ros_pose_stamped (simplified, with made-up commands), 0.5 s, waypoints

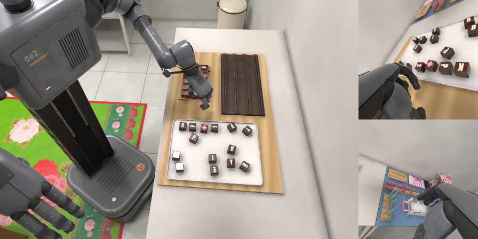R 461 -257 456, 1 -1 -100, 100 0 1, 96, tips 17 -13 122, 29 106 123, 6 107 125, -18 107 121. L 414 325 62, -1 2 -100, -98 18 2, 21, tips 17 -20 108, 26 -73 109, 6 -43 74, -13 -40 67. Camera 731 -229 890, -34 44 -83, 82 57 -3
right_pose: {position: {x: 0.4608, y: -0.2574, z: 0.4559}, orientation: {x: 0.706, y: 0.708, z: 0.000, w: 0.005}}
right_gripper: {position: 0.0960}
right_thumb: {thumb_x: 0.0168, thumb_y: -0.0127, thumb_z: 0.1219}
right_index: {index_x: 0.0291, index_y: 0.1060, index_z: 0.1235}
right_middle: {middle_x: 0.0056, middle_y: 0.1070, middle_z: 0.1246}
right_ring: {ring_x: -0.0180, ring_y: 0.1068, ring_z: 0.1211}
left_pose: {position: {x: 0.4141, y: 0.3247, z: 0.0622}, orientation: {x: -0.638, y: 0.770, z: 0.012, w: 0.001}}
left_gripper: {position: 0.0212}
left_thumb: {thumb_x: 0.0172, thumb_y: -0.0203, thumb_z: 0.1080}
left_index: {index_x: 0.0263, index_y: -0.0726, index_z: 0.1094}
left_middle: {middle_x: 0.0056, middle_y: -0.0434, middle_z: 0.0744}
left_ring: {ring_x: -0.0131, ring_y: -0.0401, ring_z: 0.0665}

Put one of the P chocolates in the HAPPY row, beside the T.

right_pose: {position: {x: 0.4613, y: -0.2587, z: 0.4553}, orientation: {x: 0.708, y: 0.706, z: 0.001, w: 0.003}}
left_pose: {position: {x: 0.4751, y: 0.1963, z: 0.0567}, orientation: {x: -0.791, y: 0.612, z: 0.006, w: 0.007}}
left_gripper: {position: 0.0214}
left_thumb: {thumb_x: 0.0173, thumb_y: -0.0204, thumb_z: 0.1080}
left_index: {index_x: 0.0266, index_y: -0.0726, index_z: 0.1094}
left_middle: {middle_x: 0.0056, middle_y: -0.0434, middle_z: 0.0746}
left_ring: {ring_x: -0.0132, ring_y: -0.0402, ring_z: 0.0658}
